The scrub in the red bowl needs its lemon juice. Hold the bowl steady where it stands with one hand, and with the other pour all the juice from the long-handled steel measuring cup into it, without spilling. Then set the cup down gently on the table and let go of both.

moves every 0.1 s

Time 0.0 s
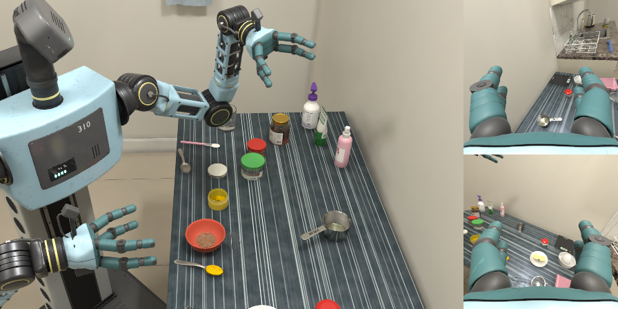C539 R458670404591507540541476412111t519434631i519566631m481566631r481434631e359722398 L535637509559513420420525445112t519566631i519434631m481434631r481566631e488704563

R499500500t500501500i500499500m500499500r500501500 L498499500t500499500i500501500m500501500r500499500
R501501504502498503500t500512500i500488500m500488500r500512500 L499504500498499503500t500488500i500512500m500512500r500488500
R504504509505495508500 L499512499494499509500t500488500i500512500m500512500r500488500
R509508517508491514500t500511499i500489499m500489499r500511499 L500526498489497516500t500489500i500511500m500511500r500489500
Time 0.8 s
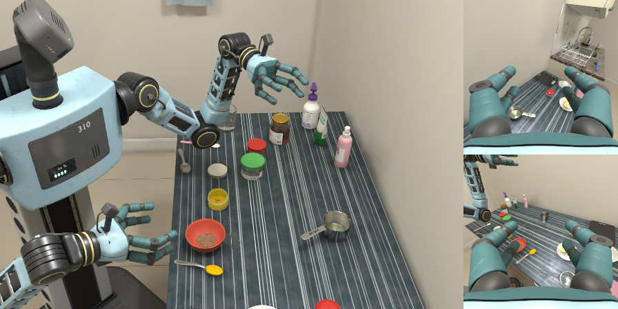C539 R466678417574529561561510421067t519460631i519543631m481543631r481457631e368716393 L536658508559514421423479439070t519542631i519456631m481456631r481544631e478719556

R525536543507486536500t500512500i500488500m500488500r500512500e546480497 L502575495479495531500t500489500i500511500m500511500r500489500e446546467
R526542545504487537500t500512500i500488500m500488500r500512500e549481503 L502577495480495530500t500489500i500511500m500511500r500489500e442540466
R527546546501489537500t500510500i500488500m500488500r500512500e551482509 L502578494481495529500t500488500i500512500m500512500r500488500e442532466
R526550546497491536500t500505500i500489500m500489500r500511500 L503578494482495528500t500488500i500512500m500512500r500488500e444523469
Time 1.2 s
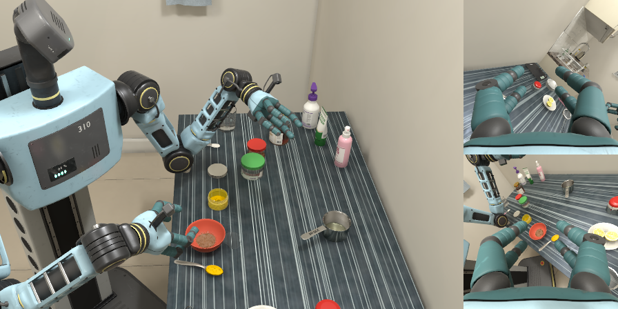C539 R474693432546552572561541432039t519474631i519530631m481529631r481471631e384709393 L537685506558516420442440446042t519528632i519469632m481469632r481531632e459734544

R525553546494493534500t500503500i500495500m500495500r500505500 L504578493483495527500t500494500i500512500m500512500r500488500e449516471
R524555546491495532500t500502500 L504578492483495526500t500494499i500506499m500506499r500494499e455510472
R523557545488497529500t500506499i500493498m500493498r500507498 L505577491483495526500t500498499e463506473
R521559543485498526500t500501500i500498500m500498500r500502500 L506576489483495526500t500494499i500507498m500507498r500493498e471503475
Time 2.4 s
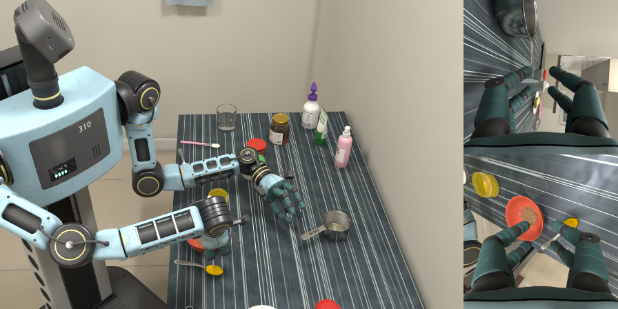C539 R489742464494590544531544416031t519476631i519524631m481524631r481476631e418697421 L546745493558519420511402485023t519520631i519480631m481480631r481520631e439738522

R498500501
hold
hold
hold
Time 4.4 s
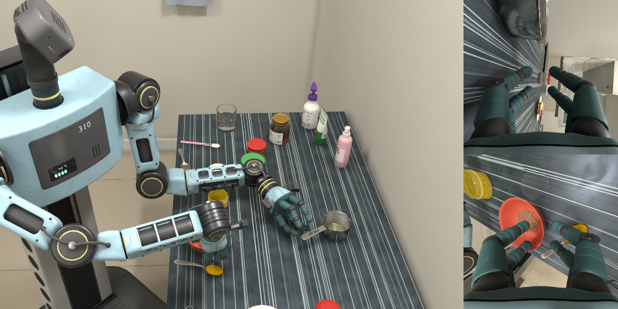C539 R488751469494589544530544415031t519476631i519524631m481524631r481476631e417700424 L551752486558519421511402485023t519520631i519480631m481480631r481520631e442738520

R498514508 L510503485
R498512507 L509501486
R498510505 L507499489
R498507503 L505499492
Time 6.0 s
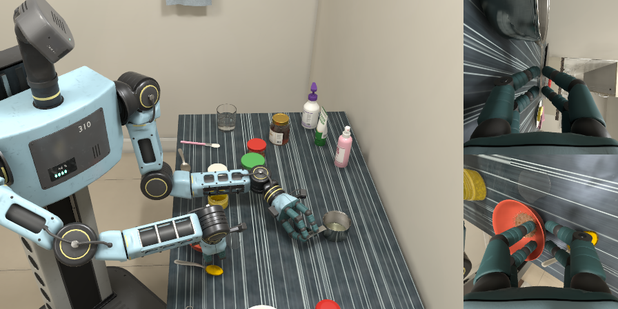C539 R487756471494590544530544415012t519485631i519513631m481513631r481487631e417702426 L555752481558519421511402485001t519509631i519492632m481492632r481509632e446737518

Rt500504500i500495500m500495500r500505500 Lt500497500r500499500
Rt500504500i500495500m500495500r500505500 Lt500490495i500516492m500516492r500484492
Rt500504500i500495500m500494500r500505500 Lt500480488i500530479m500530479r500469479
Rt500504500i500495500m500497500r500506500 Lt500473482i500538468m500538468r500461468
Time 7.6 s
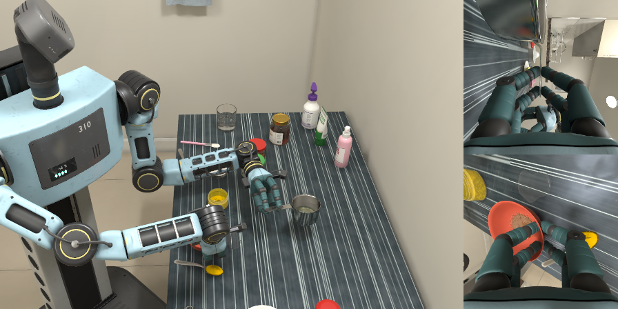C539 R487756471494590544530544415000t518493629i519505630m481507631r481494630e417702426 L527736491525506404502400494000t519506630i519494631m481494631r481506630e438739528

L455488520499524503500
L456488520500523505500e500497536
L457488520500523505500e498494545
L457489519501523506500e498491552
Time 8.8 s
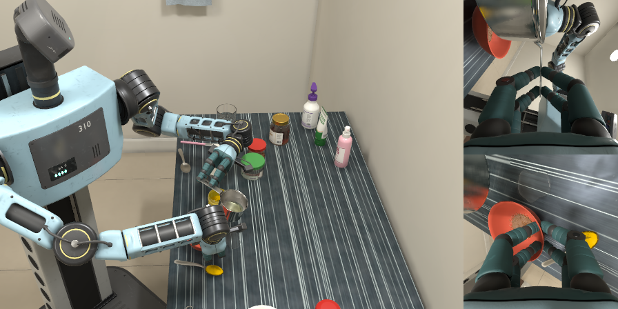C539 R487756471494590544530544415000t518493629i519505630m481507631r481494630e417702426 L482726506452510413522405477000t519506630i519494631m481494631r481506630e435723573

L453491502510516513500e498473529
L454492499511513513500e493479520
L458493497511510513500
L466495495509506511500
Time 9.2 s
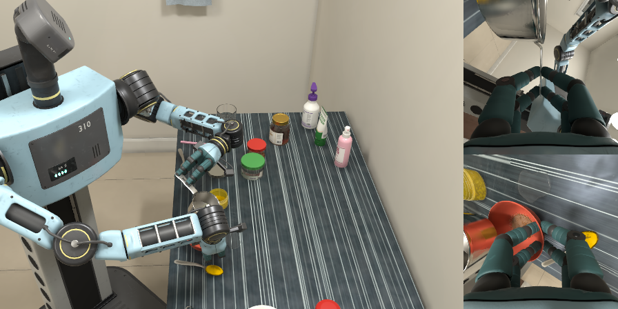C539 R487756471494590544530544415000t518493629i519505630m481507631r481494630e417702426 L467724506438512423532413461000t519506630i519494631m481494631r481506630e433715582

L475496496508504508500
L485498497505502505500
hold
hold
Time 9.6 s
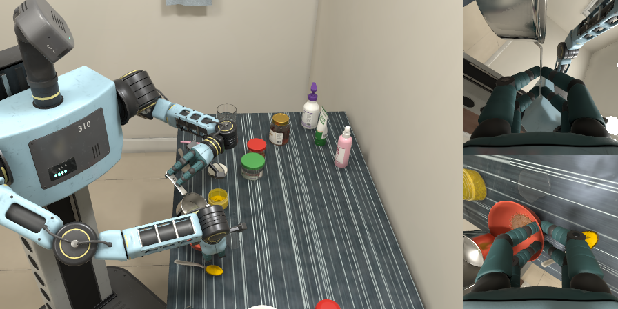C539 R487756471494590544530544415000t518493629i519505630m481507631r481494630e417702426 L462723505435512425536418456000t519506630i519494631m481494631r481506630e431713583

hold
hold
hold
hold
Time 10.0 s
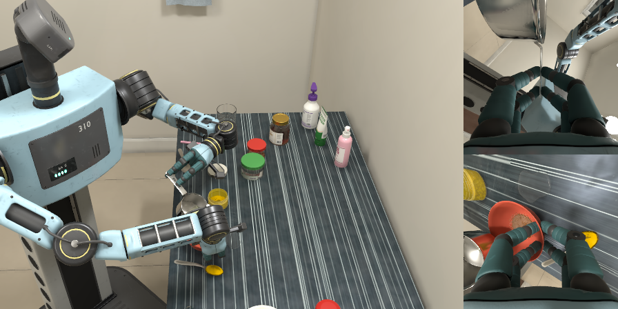C539 R487756471494590544530544415000t518493629i519505630m481507631r481494630e417702426 L462724505435512425536418456000t519506630i519494631m481494631r481506630e431713583

hold
hold
L498500499
Rt501523486i499464470m499461469r499537471
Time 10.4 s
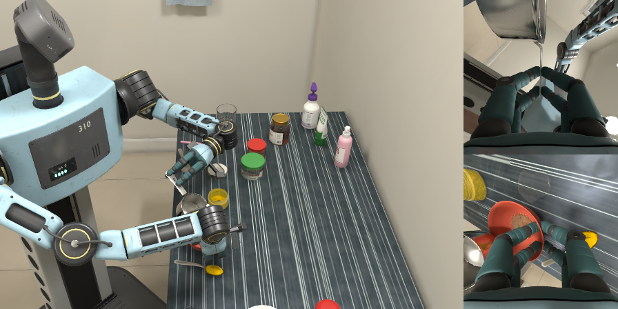C539 R487756471494590544530544415000t518493629i519505630m481507631r481494630e417702426 L462724505435512425536418456000t519506630i519494631m481494631r481506630e431713583

L499499499m500537468
L501496498503500502500
L504493497506501506500
L507491494510502509500
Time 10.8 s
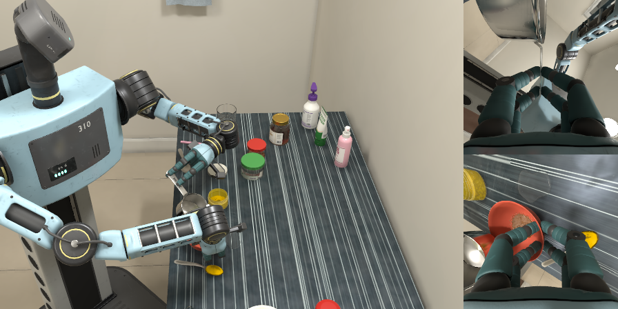C539 R487756471494590544530544415000t518493629i519505630m481507631r481494630e417702426 L463722504434513426539421452000t519506630i519494631m481495631r481506630e432712584

L510490492512502511500
L510490491512502512500
L510491491511502511500
L508493492510502509500
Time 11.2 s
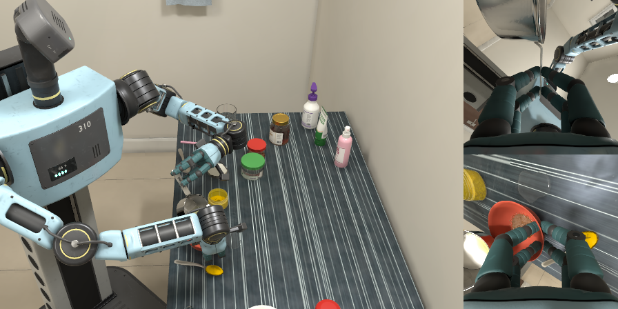C539 R487756471494590544530544415000t518493629i519505630m481507631r481494630e417702426 L467719501430514430547435441000t519506630i519494631m481495631r481506630e442711585

L507494493509501507500
L506495494508501506500
L505496494507501506500
L505497494506501506500
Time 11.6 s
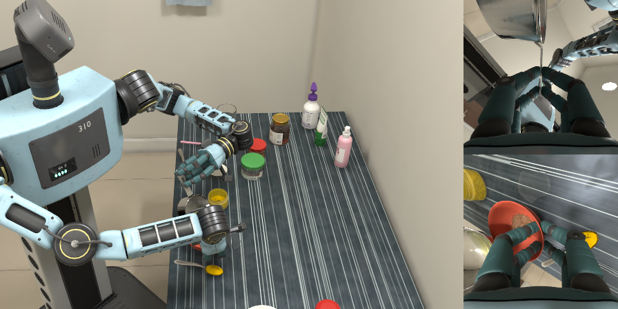C539 R487756471494590544530544415000t518493629i519505630m481507631r481494630e417702426 L469718499428515432551445434000t519506630i519494631m481495631r481506630e449710585

L505497494506500506500
L505497494506500505500
L505497494506501505500
L505498494507501505500
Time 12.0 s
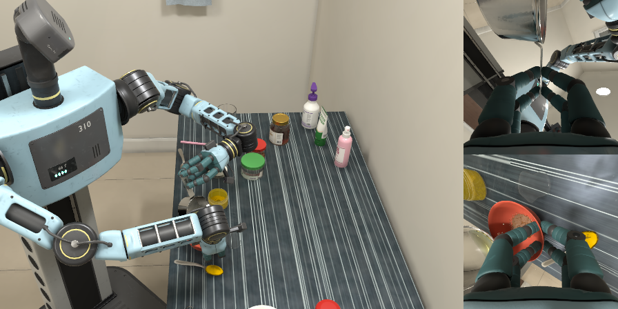C539 R487756471494590544530544415000t518493629i519505630m481507631r481494630e417702426 L471717497426515434554453430000t519506630i519494631m481495631r481506630e454708585

Rt501523486i499463469m499462469r499537471 L506498494507501506500
L505498493507501506500t500477486m500537467r500463471
L506498493507501506500
L506499492507501505500
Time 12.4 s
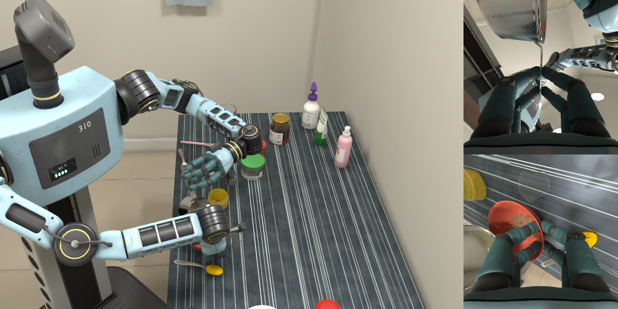C539 R487756471494590544530544415000t518493629i519505630m481507631r481494630e417702426 L474717495424515436556464425000t519506630i519495631m481495631r481506631e460707584

Rt500524485i500464470m500462470r500537470 L506499492507501505500
L506499493507501505500
L505499493507501506500
L505500492507501506500
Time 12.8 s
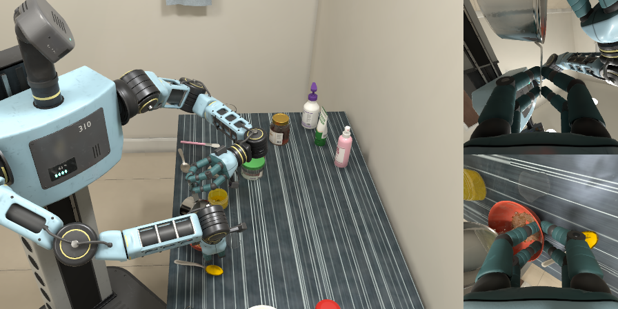C539 R487756471494590544530544415000t518493629i519505630m481507631r481494630e417702426 L476717492422514439557474422000t519506630i519495631m481495631r481506631e466705582

L505500491507501506500
L506500491507501505500
L506500492507501505500
L506501492508500506500
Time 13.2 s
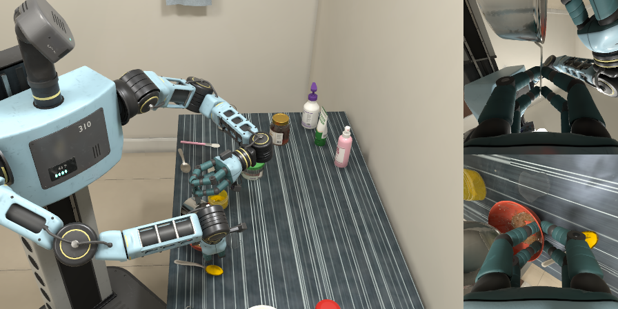C539 R487756471494590544530544415000t518493629i519505630m481507631r481494630e417702426 L479717489420514441557485419000t519506630i519495631m481495631r481506631e472703580

L506502491508500506500
L507502490509501506500
L508502488510502507500
L510502486512502509500
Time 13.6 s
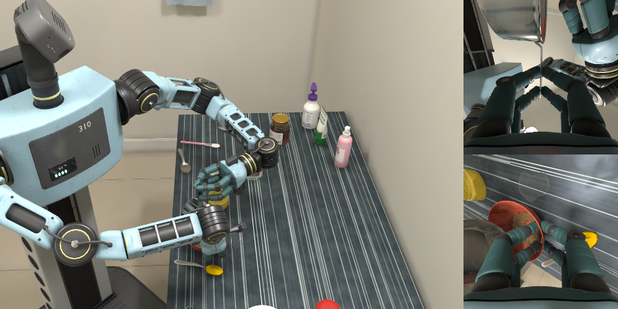C539 R487756471494590544530544415000t518493629i519505630m481507631r481494630e417702426 L481718486418513444556499417000t519506630i519495631m481495631r481506631e478701576

L511502484514502510500
L512501483514502510500
L511501483514502509500
L509501486512501508500
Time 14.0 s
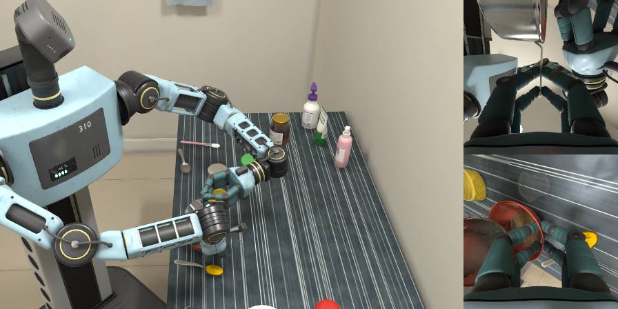C539 R487756471494590544530544415000t518493629i519505630m481507631r481494630e417702426 L486719480415512449553519417000t519506630i519495631m481495631r481506631e484704568

L505501489509501506500
L502501494
L500500497502500501500
hold
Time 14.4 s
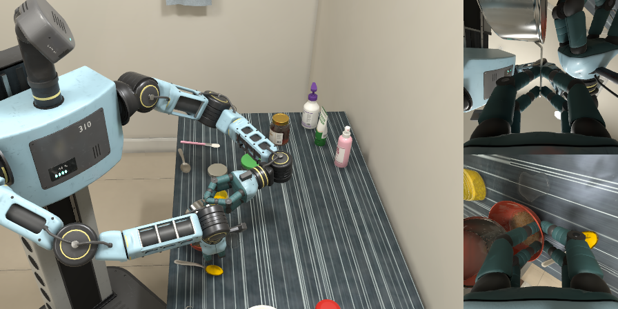C539 R487756471494590544530544415000t518493629i519505630m481507631r481494630e417702426 L487720478414512450551526418000t519506630i519495631m481495631r481506631e486706564

hold
hold
hold
hold
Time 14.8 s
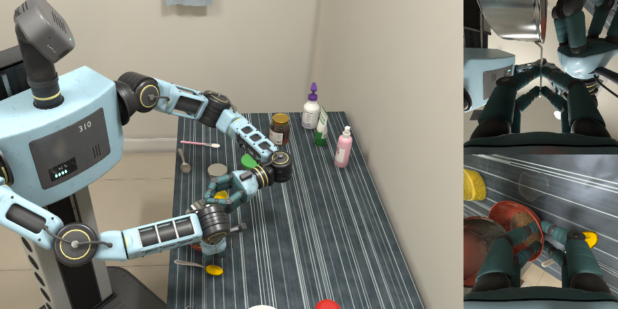C539 R487756471494590544530544415000t518493629i519505630m481507631r481494630e417702426 L487720478414512450551526418000t519506630i519495631m481495631r481506631e486706564

hold
hold
hold
hold
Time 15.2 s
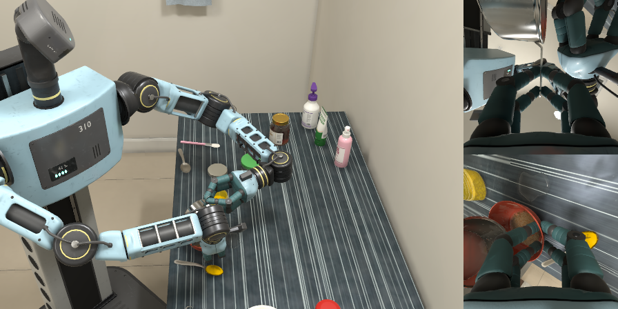C539 R487756471494590544530544415000t518493629i519505630m481507631r481494630e417702426 L487720478414512450551526418000t519506630i519495631m481495631r481506631e486706564

hold
hold
hold
hold
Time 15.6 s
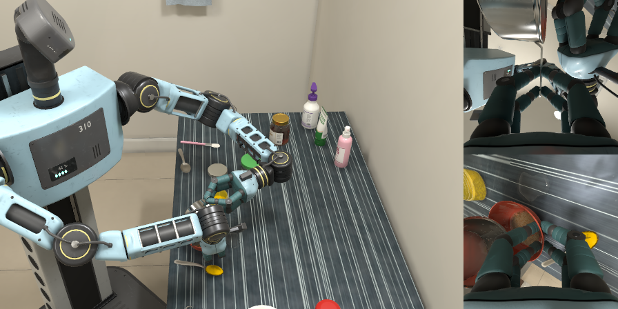C539 R487756471494590544530544415000t518493629i519505630m481507631r481494630e417702426 L487720478414512450551526418000t519506630i519495631m481495631r481506631e486706564

hold
L494498508494499496500
L488496516488498491500
L480494526479497485500
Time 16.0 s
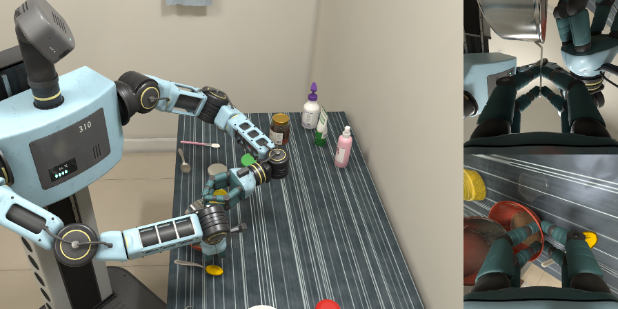C539 R488756471494590544530544415000t518493629i519505630m481507631r481494630e417702426 L485719481416513447554516417000t519506630i519495631m481495631r481506631e484704568

L473493532473496480500
L468493536469496476500e455490545
L465495538467495474500t500478487i500537468m500538467
L464499538466495472500
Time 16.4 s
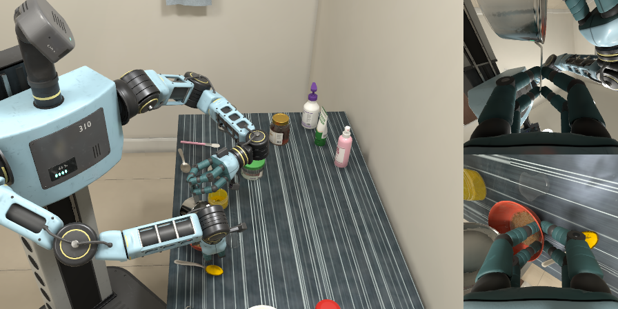C539 R487756471494590544530544415000t518493629i519505630m481507631r481494630e417702426 L475717492423514437557470423000t519506630i519495630m481495631r481506631e470700583

L465505536466494471500
L466512531467495470500
L471517527468495470500
L494518522470496472500
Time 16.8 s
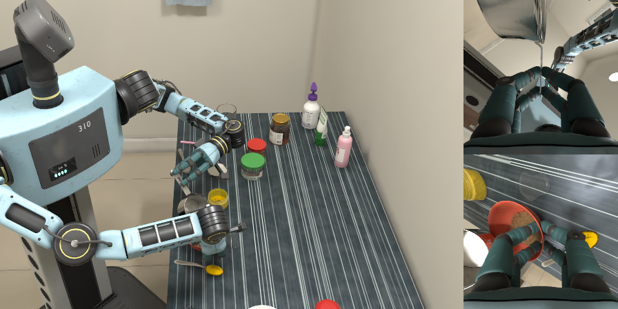C539 R487756471494590544530544415000t518493629i519505630m481507631r481494630e417702426 L465721503434514427542426448000t519506630i519495630m481495631r481506631e442708587

L521517517472497474500
L548515510476498476500
L563513502479497479500
L570512492482495481500
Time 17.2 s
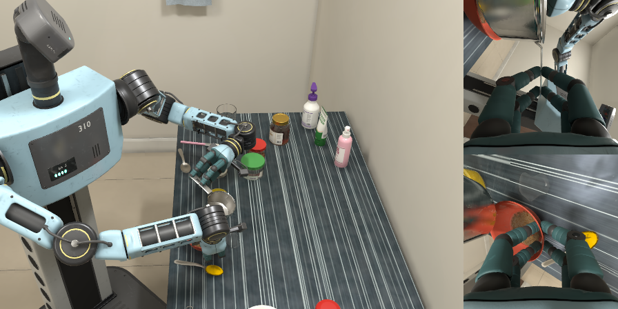C539 R488756471494590544530544415000t518493629i519505630m481507631r481494630e417702426 L481726506440510421520406473000t519506630i519495630m481495631r481506631e442716581

L570513485484494483500
L569514478486493484500
L567517473488492486500
L564519467491491488500
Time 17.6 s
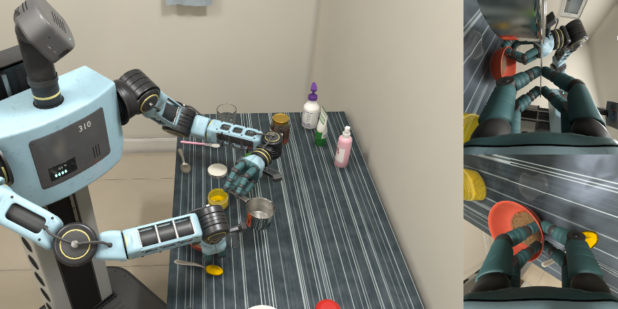C539 R487756471494590544530544415000t518493629i519505630m481507631r481494630e417702426 L505731499448506415504400491000t519506630i519495630m481495631r481506631e459721571

L560522463494491491500
L554524460497491494500
L547527460499491497500
L535529465500493499500
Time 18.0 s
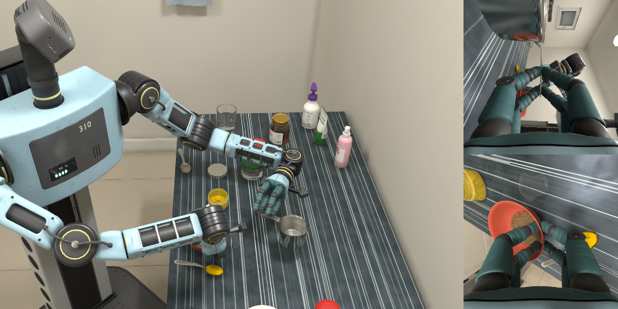C539 R487756471494590544530544415000t518493629i519505630m481507631r481494630e417702426 L524740487456505410498400496000t519506630i519495630m481495631r481506631e474722556

L524530473500495500500
L513526481
L506522488500499500500
L502516493500499500500
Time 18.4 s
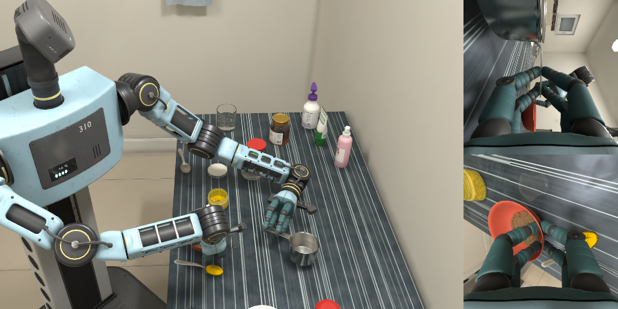C539 R487756471494590544530544415000t518493629i519505630m481507631r481494630e417702426 L530749481459504409498400496000t519506630i519495630m481495631r481506631e481721546

L500512497
L499508498
L499505499
L499503499
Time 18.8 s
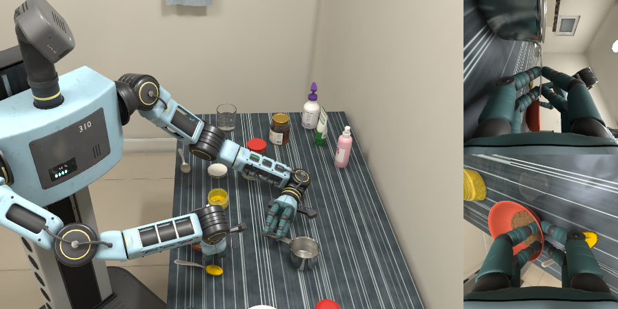C539 R487756471494590544530544415000t518493629i519505630m481507631r481494630e417702426 L530752480460504409499400497000t519506630i519495630m481495631r481506631e482721543

hold
L498501500
hold
hold
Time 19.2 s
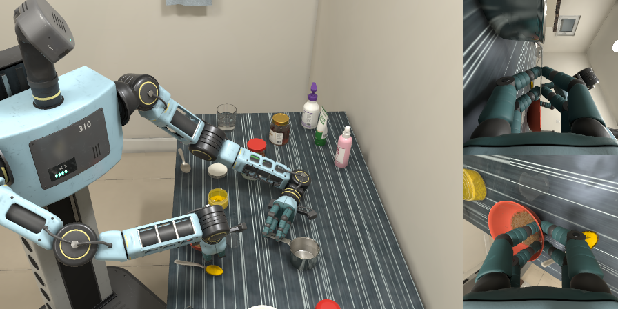C539 R487756471494590544530544415000t518493629i519505630m481507631r481494630e417702426 L530753480460504409498400496000t519507630i519495630m481495631r481506631e483721542

hold
Rt500519489i500471479m500469479r500530479 L499499500502500499500t500483491i500529479m500531477r500470480
Rt500507497i500489495m500488495r500511495 L499498500505500498500t500494498i500511495m500512494r500489495
Rt500499500i500501500m500501500r500499500 L498498500506500497500t500501500i500499500m500499500r500501500
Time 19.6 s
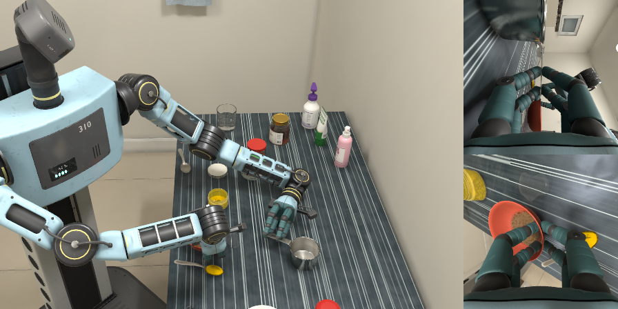C539 R487756471494590544530544415000t518492630i519506631m481508631r481493631e417702426 L530753480459507409497400493000t519508631i519494631m481494631r481507631e482721543

R499498500t500497500i500503500m500503500r500497500 L498497500507500497500t500503500i500497500m500497500r500503500
R499494497t500496500i500505500m500505500r500496500 L498497500507500497500t500504500i500495500m500496500r500505500
R498488495t500484500i500518499m500516499r500484499 L499497501507500497500t500512500i500487500m500487500r500512500
R497481491t501485501i500517500m500516500r500484500 L502497508t500510500i500487500m500488500
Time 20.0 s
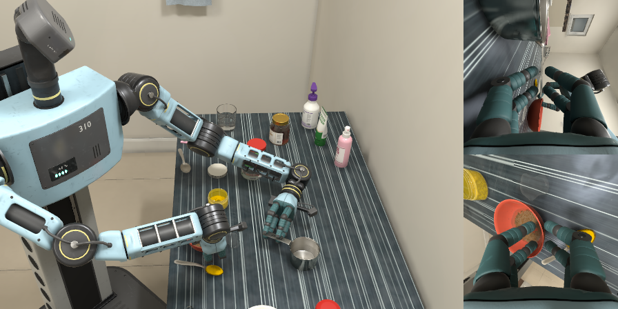C539 R487754470494590544530544415019t518481630i519517631m481518631r481483631e417702425 L530753480460516410493401485014t519516631i519486631m481486631r481515631e481721547

R496475490t501491501i500512500m500510500r500489500 L506497516i500491500m500491500
R495471489i500504500 L511494526m500497500r500503500
R493469489 L513489533i500499500
R490468489 L514479535
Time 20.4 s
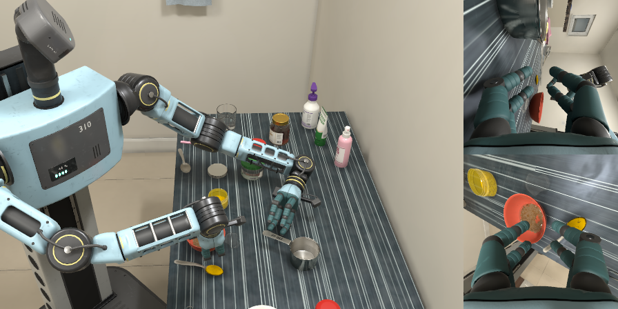C539 R486745467495590544530544415032t519476631i519524631m481524631r481476631e416700420 L534751489460517410493401484024t519520631i519480631m481480631r481520631e483718549

R488468490 L513470532
R488469491e496497488 L510463525
R488473493 L506462519
R489478495 L503467513
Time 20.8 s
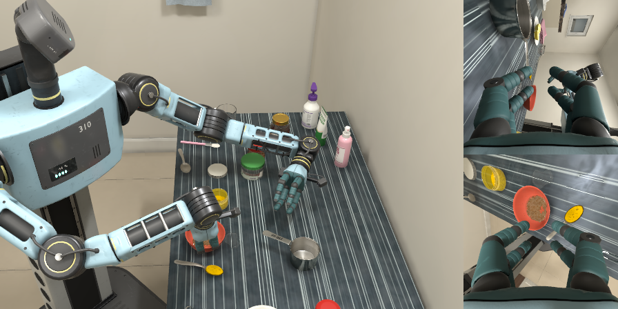C539 R482734464495590544530544415032t519476631i519524631m481524631r481476631e414699415 L538739498460517410493402484024t519520631i519480631m481480631r481520631e485714554

R491484497 L501474508
R494490498 L500483504
hold
hold
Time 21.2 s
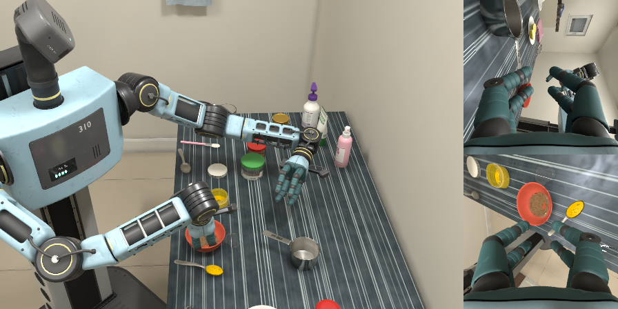C539 R481731463494590544530544415032t519476631i519524631m481524631r481476631e413698413 L539734499460517410493402484024t519520631i519480631m481480631r481520631e485712557

hold
hold
hold
hold
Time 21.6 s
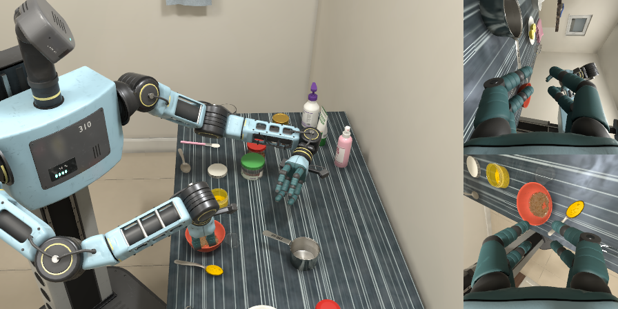C539 R481731463494590544530544415032t519476631i519524631m481524631r481476631e413698413 L539734499460517410493401484024t519520631i519480631m481480631r481520631e485712557

hold
hold
hold
R498499500
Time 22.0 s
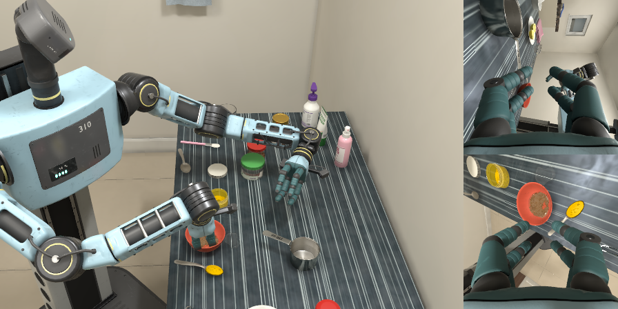C539 R481731463494590544530544415032t519476631i519524631m481524631r481476631e413698413 L539734499460517410493401484024t519520631i519480631m481480631r481520631e485712557

hold
hold
hold
hold
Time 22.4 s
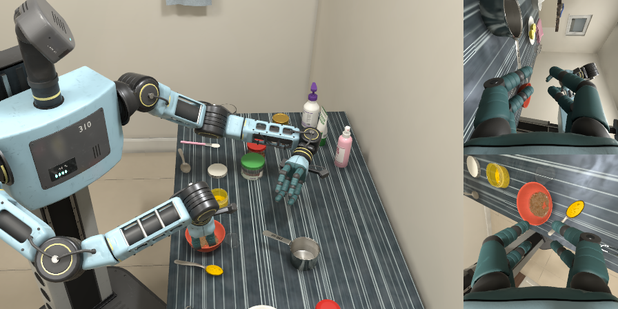C539 R481731463494590544530544415032t519476631i519524631m481524631r481476631e413698413 L539734499460517410493401484024t519520631i519480631m481480631r481520631e485712557

done
